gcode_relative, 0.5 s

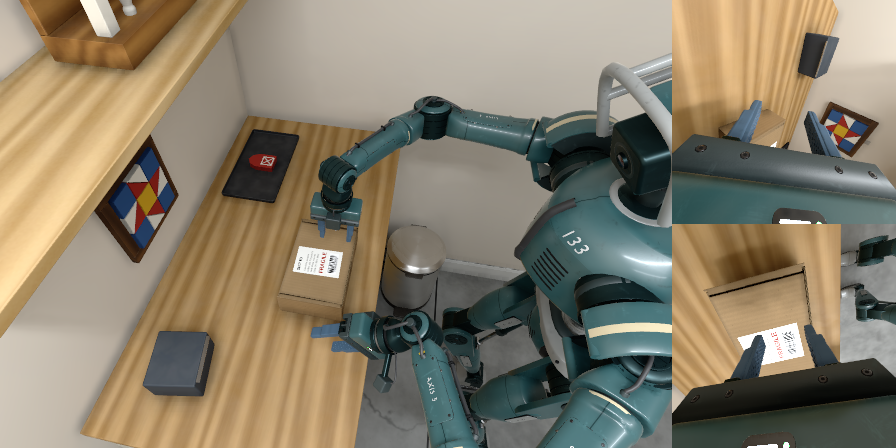R 536 -82 138, 2 -1 -100, -100 3 -2, 55. L 507 184 140, 81 -3 -58, 58 0 81, 60. Base. Camera 434 489 934, 11 -60 -79, -99 -17 0

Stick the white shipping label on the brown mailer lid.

T1 G91 G1 X3.3 Y-102.0 Z36.2 A0.0 B0.0 C0.0 S81.7
